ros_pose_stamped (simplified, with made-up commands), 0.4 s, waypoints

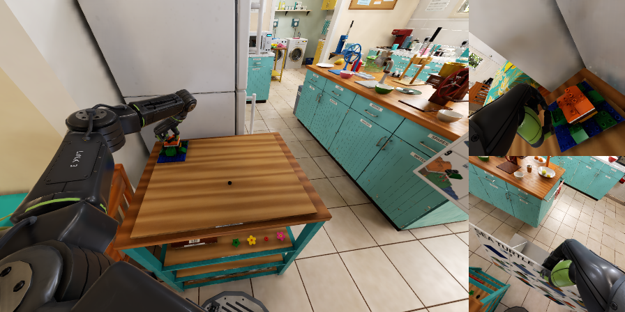R 477 -504 1289, 7 41 -91, 54 -78 -32, 0, tips 14 40 124, 19 53 125, 4 53 125, -13 52 121, -27 51 109. L 506 533 939, -4 3 -100, 49 -87 -5, 4, tips 17 -33 107, 18 -59 108, 6 -45 63, -10 -43 56, -22 -42 51. Base. Head 24 41. Camera 100 33 1360, 69 30 -66, 40 -92 0
right_pose: {position: {x: 0.4773, y: -0.5043, z: 1.2895}, orientation: {x: -0.940, y: -0.266, z: -0.090, w: 0.194}}
right_gripper: {position: 0.0000}
right_thumb: {thumb_x: 0.0144, thumb_y: 0.0401, thumb_z: 0.1244}
right_index: {index_x: 0.0185, index_y: 0.0530, index_z: 0.1255}
right_middle: {middle_x: 0.0040, middle_y: 0.0531, middle_z: 0.1254}
right_ring: {ring_x: -0.0129, ring_y: 0.0521, ring_z: 0.1215}
right_little: {little_x: -0.0275, little_y: 0.0514, little_z: 0.1087}
left_pose: {position: {x: 0.5058, y: 0.5325, z: 0.9386}, orientation: {x: -0.967, y: -0.254, z: 0.014, w: 0.020}}
left_gripper: {position: 0.0039}
left_thumb: {thumb_x: 0.0173, thumb_y: -0.0330, thumb_z: 0.1066}
left_index: {index_x: 0.0183, index_y: -0.0589, index_z: 0.1082}
left_middle: {middle_x: 0.0065, middle_y: -0.0448, middle_z: 0.0633}
left_ring: {ring_x: -0.0100, ring_y: -0.0432, ring_z: 0.0562}
left_little: {little_x: -0.0217, little_y: -0.0415, little_z: 0.0512}
base: {forward: 0.0000, left: 0.0000, turn_left: 0.000}
head: {pan: 0.410, tilt: 0.721}

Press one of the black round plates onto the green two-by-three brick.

right_pose: {position: {x: 0.4765, y: -0.5038, z: 1.2907}, orientation: {x: -0.940, y: -0.266, z: -0.090, w: 0.194}}
right_gripper: {position: 0.0004}
right_thumb: {thumb_x: 0.0194, thumb_y: 0.0600, thumb_z: 0.1164}
right_index: {index_x: 0.0194, index_y: 0.0380, index_z: 0.1189}
right_middle: {middle_x: 0.0043, middle_y: 0.0493, middle_z: 0.1236}
right_ring: {ring_x: -0.0125, ring_y: 0.0505, ring_z: 0.1204}
left_pose: {position: {x: 0.5067, y: 0.5317, z: 0.9324}, orientation: {x: -0.967, y: -0.254, z: 0.004, w: 0.009}}
left_gripper: {position: 0.0000}
left_thumb: {thumb_x: 0.0174, thumb_y: -0.0370, thumb_z: 0.1046}
left_index: {index_x: 0.0192, index_y: -0.0540, index_z: 0.1059}
left_middle: {middle_x: 0.0065, middle_y: -0.0448, middle_z: 0.0632}
left_ring: {ring_x: -0.0101, ring_y: -0.0435, ring_z: 0.0561}
left_little: {little_x: -0.0210, little_y: -0.0416, little_z: 0.0521}
base: {forward: 0.0001, left: 0.0000, turn_left: 0.000}
